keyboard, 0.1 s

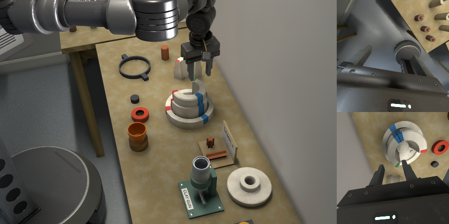R 65 842 996, -1 100 0, -93 0 -36, 48. L -658 703 1619, 0 100 0, 75 0 -66, 110. Base. Camera 1745, -3 71 70, 100 4 0

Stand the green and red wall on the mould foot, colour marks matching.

R> a5 r1 w21 q9
